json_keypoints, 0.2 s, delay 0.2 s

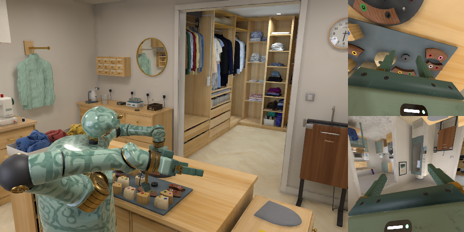R 400 -354 1296, 96 6 -29, -12 97 -21, 110. L 426 396 989, 0 1 -100, 71 -70 0, 57. Base. Camera 151 -1141 1671, 23 95 -23, 97 -23 1
{"right": {"points": [285.8, -360.6, 1331.1, 408.3, -416.8, 1310.2, 392.6, -290.8, 1282.6]}, "left": {"points": [425.8, 395.3, 1109.0, 453.0, 369.2, 988.9, 398.5, 422.9, 989.2]}, "base": [0.0, 0.0, 0.000]}

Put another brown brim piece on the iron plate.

{"right": {"points": [286.2, -360.6, 1330.9, 408.7, -416.8, 1310.0, 392.9, -290.7, 1282.4]}, "left": {"points": [439.0, 344.8, 1098.8, 446.5, 308.2, 978.5, 431.9, 383.4, 979.1]}, "base": [-0.1, 0.0, 0.001]}
